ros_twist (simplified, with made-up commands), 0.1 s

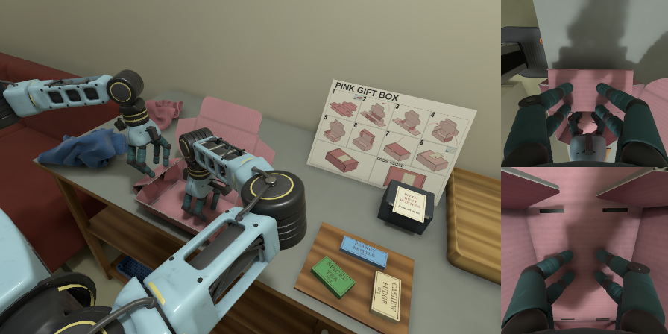R 486 -40 18, 0 0 -100, -100 0 0, 30, tips 18 -23 131, 19 23 131, -19 23 131, -19 -23 131. L 476 111 117, 0 -17 -99, 100 1 0, 31, tips 19 24 131, 19 -24 131, -19 -28 132, -19 24 131. Base. Camera 63 -389 614, 70 34 -63, 48 -88 5

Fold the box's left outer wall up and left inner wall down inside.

right_twist: {linear: {x: 0.000, y: 0.000, z: 0.000}, angular: {x: 0.00, y: 0.00, z: 0.00}}
right_gripper: {position: 0.030}
right_thumb: {thumb_x: 0.005, thumb_y: 0.003, thumb_z: -0.010}
right_index: {index_x: 0.000, index_y: 0.000, index_z: 0.000}
right_middle: {middle_x: 0.000, middle_y: 0.000, middle_z: 0.000}
right_ring: {ring_x: 0.000, ring_y: 0.000, ring_z: 0.000}
left_twist: {linear: {x: 0.003, y: 0.017, z: 0.003}, angular: {x: 0.00, y: 0.00, z: 0.00}}
left_gripper: {position: 0.032}
left_thumb: {thumb_x: 0.000, thumb_y: 0.000, thumb_z: 0.000}
left_index: {index_x: 0.000, index_y: 0.000, index_z: 0.000}
left_middle: {middle_x: 0.000, middle_y: 0.010, middle_z: 0.000}
left_ring: {ring_x: 0.000, ring_y: 0.000, ring_z: 0.000}
cmd_vel: {linear: {x: 0.000, y: 0.000}, angular: {z: 0.00}}
